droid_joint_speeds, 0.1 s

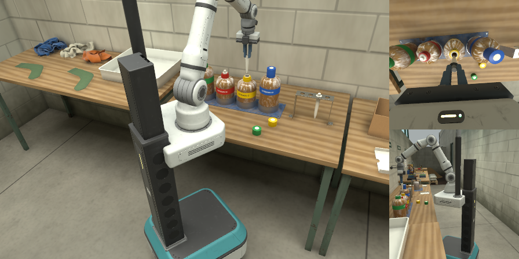R joints -25 22 103 0 54 -9, 522 219 310, 1 0 -100, 56 -83 0, 12. Torso joints 530. Base. Camera -424 -978 966, 36 72 -60, 87 -49 -8

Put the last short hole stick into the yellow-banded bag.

[0.00, 0.15, 0.15, 0.00, -0.30, 0.00, 1.00, 0.000, 0.000, 0.000, 0.00]
